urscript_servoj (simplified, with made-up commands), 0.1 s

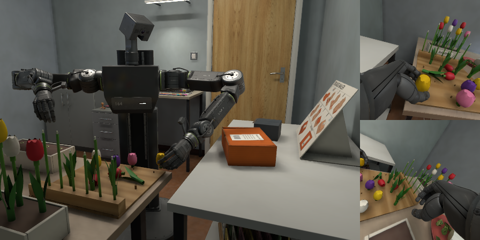R joints 52 91 -45 136 74 -45 40, 440 -248 198, 19 24 -95, 93 27 26, 18, tips 13 24 104, 18 54 105, 3 55 106, -10 55 102, -23 57 92. L joints 97 62 -130 108 59 7 88, 508 151 56, -5 -83 -56, -100 6 0, 30, tips 13 -17 104, 17 -61 106, 3 -60 106, -10 -54 102, -23 -56 92. Torso joints 597. Base. Camera 1402 179 413, -97 4 -23, 4 100 0
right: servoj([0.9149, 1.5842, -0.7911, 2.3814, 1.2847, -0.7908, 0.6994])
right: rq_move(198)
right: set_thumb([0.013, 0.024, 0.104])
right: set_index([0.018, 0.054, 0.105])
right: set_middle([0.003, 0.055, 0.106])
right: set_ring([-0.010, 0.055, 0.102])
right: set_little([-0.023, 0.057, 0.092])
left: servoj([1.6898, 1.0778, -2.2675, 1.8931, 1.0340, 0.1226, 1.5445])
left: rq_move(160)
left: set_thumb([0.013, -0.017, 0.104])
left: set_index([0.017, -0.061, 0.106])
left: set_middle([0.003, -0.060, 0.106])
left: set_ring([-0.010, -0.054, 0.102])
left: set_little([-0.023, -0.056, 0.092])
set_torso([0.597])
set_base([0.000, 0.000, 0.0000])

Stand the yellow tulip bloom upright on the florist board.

right: set_thumb([0.012, 0.024, 0.104])
right: set_little([-0.023, 0.056, 0.092])
left: servoj([1.6322, 1.0737, -2.2294, 1.8737, 1.0405, 0.1264, 1.5157])
left: rq_move(208)
left: set_thumb([0.013, -0.023, 0.104])
left: set_index([0.017, -0.057, 0.105])
left: set_middle([0.003, -0.058, 0.105])
left: set_little([-0.023, -0.057, 0.092])
